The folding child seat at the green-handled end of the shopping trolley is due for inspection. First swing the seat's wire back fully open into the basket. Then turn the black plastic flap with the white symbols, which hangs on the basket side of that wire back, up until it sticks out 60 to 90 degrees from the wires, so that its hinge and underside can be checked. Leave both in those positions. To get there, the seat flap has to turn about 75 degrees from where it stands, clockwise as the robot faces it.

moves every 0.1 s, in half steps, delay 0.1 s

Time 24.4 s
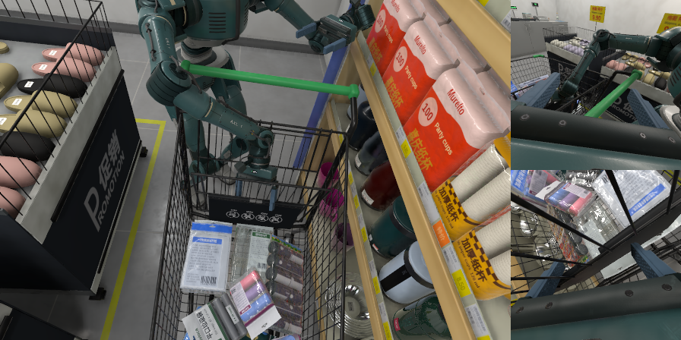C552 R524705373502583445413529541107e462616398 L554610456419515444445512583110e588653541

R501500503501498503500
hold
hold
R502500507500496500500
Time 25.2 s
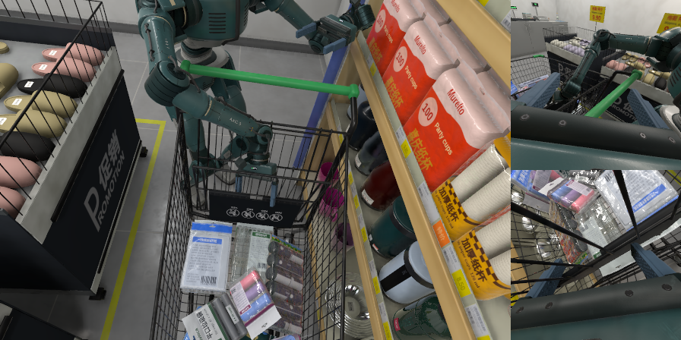C552 R524705375503582444412529537107e461616398 L554610456419515444445512583110e588653541

R504502508499488497500
R505502504499488497500
R506504500499488497500
R507504498497488497500
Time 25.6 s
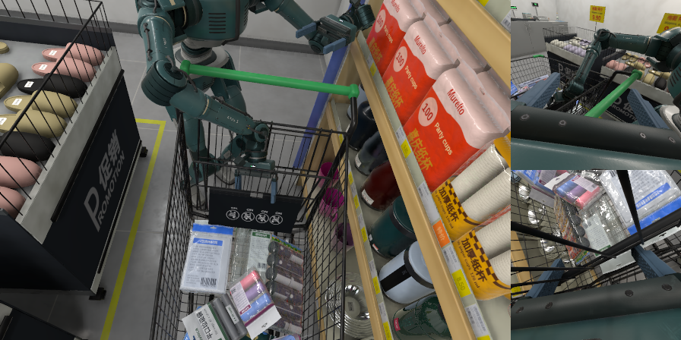C552 R524704376509581442410532531107e460616398 L554610456419515444445512583110e588653541

R507506498497488497500e484510497
R507506498497488495500
R508506496497488495500e478520497
R508506494495486496500
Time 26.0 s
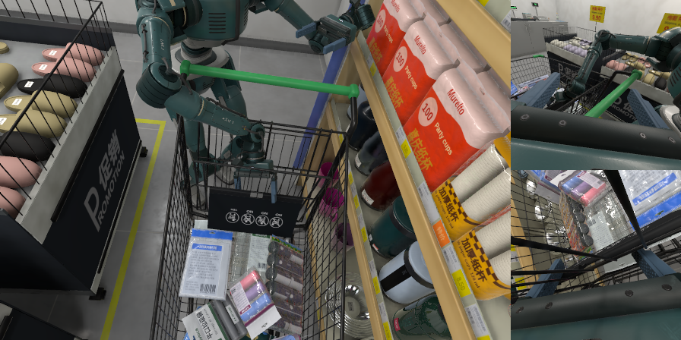C552 R525705376516580442411537526108e457617397 L554610456419515444445512583110e588653541

R509506490492484498500
R510506488490484497500
R510506488489484496500
R509506486488486498500
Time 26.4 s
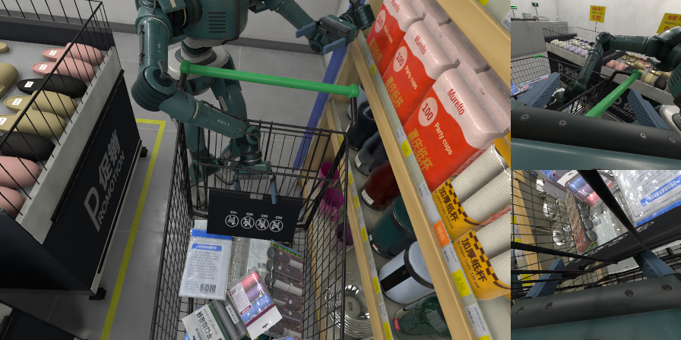C552 R526705374523576439412542520107e453620397 L554610456419515444445512583110e588653541

R505506483486488498500
R505506478484490499500
R502506473482490498500
R500506473481490500500
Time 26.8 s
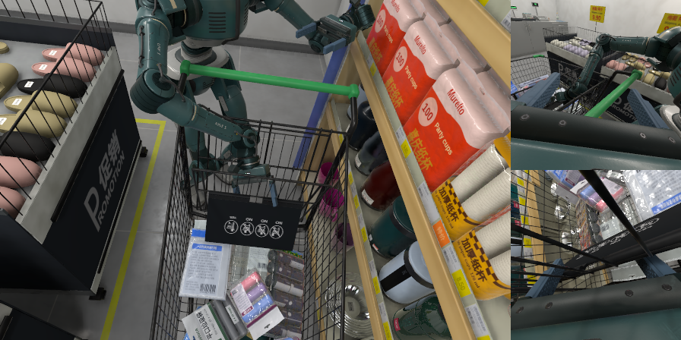C552 R526706370528569433412547512107e452622397 L554610456419515444445512583110e588653541

R499506470479492502500
R497506470478496503500
R495506471478496503500e499528504
R493506468476498503500e496532505
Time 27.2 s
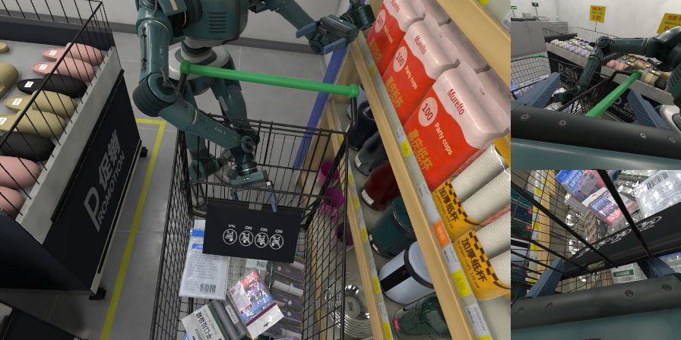C552 R526707364530559425412547502107e453625397 L554610456419515444445512583110e588653541

R491506470476498503500e505526506
R490506472478498503500
R491506474480500504500
R491504476484500503500
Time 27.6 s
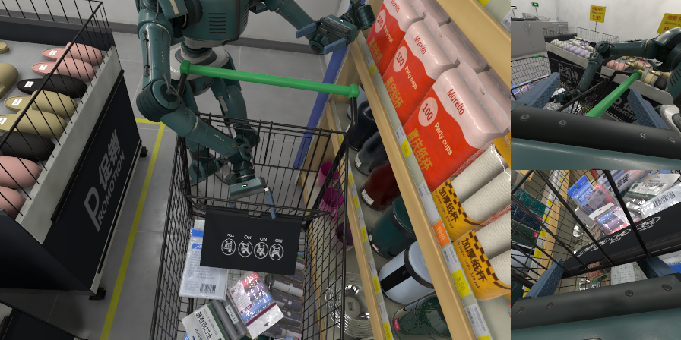C552 R525708357530547417412546494107e454630398 L554610456419515444445512583110e588653541

R493502481489500503500
R495500490
R498500493
hold
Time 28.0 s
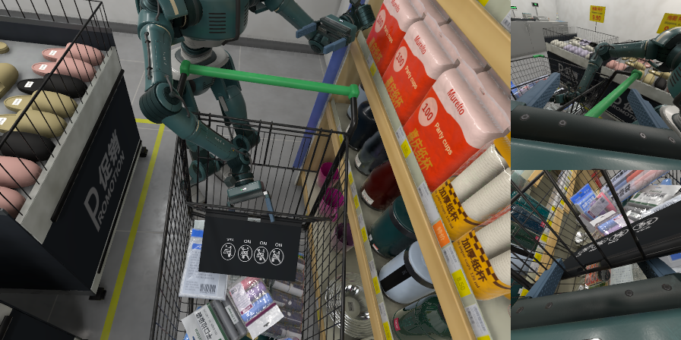C552 R524709355529542414411545492107e455633399 L554610456419515444445512583110e588653541

hold
hold
hold
R497496503504502501500
R494494511509506499500
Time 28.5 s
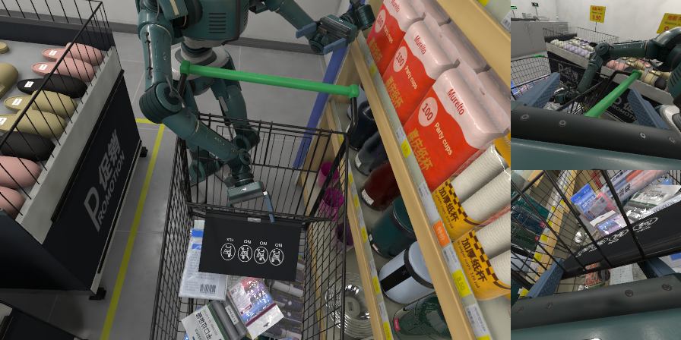C552 R524709355529542414411545492107e455633399 L554610456419515444445512583110e588653541

R492488518515510499500
R492482527519512500500
R491476535524514503500
R493470542530514505500
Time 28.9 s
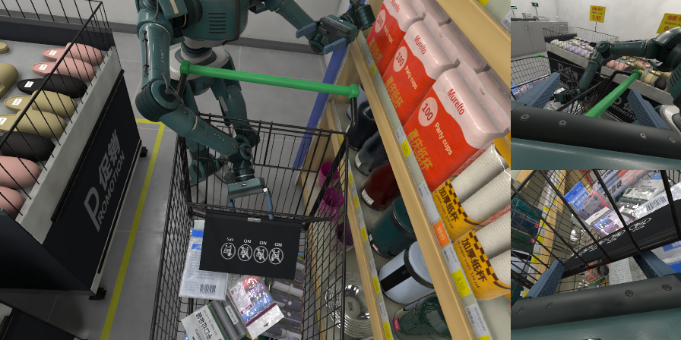C552 R523707358525550417411546502107e453630398 L554610456419515444445512583110e588653541

R492456546534514507500
R491444549534512507500
R488424544527502507500
R486408538519494506500e454438492
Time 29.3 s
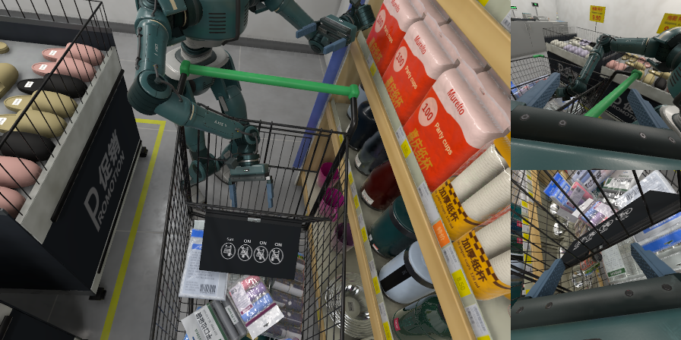C552 R521698367515568428410540520107e450622396 L554610456419515444445512583110e588653541

R484396531514488502500e449436496 Le501498503
R483392528512486502500e441440500
R479392525510484501500e442452505
R478394524508484502500e437454507
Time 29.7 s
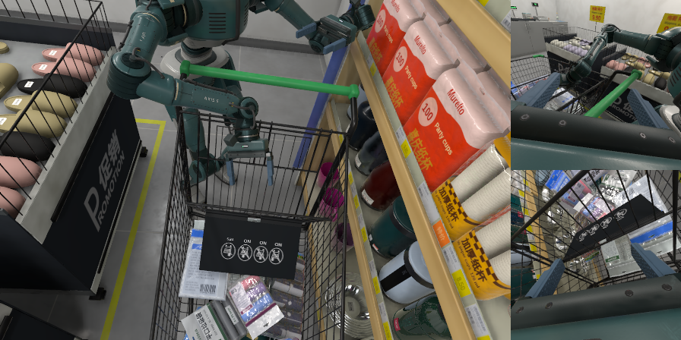C552 R518678375518576438408536517107e439609395 L554610456419515444445512583110e588653541

R471396524504484499500e438460512
R469404524503486499500
R474420517503488499500
R482444511502492501500
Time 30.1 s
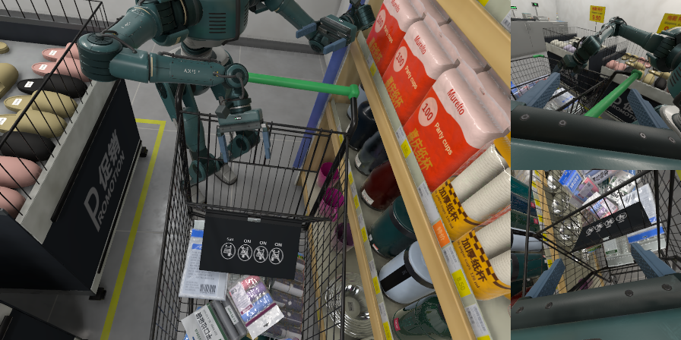C552 R512656380525579443407535508107e426601398 L554610456419515444445512583110e588653541

R492472506
hold
hold
hold
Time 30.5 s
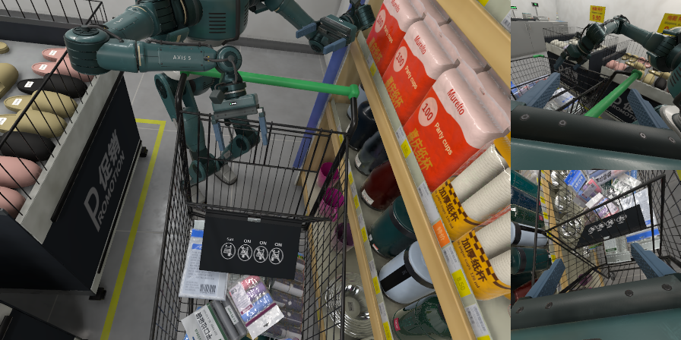C552 R510649382527579445406535505107e422600399 L554610456419515444445512583110e588653541

hold
R500500500
hold
hold
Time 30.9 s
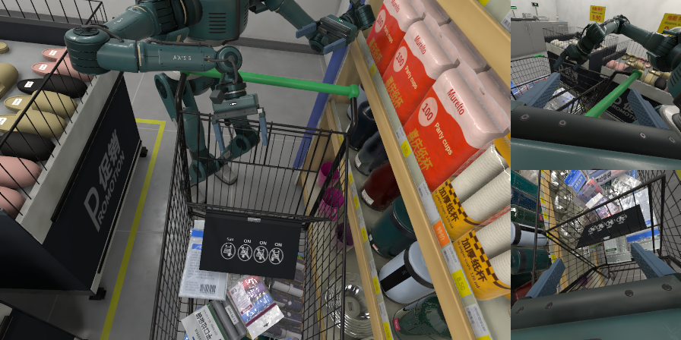C552 R510649381527579445406535505107e422600399 L554610456419515444445512583110e588653541

hold
hold
hold
hold
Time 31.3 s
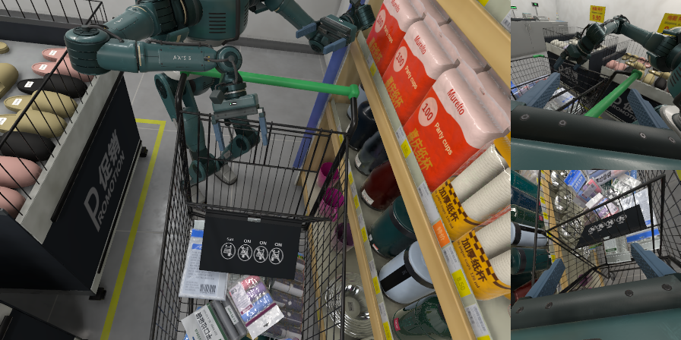C552 R510649381527579445406535505107e422600399 L554610456419515444445512583110e588653541

done
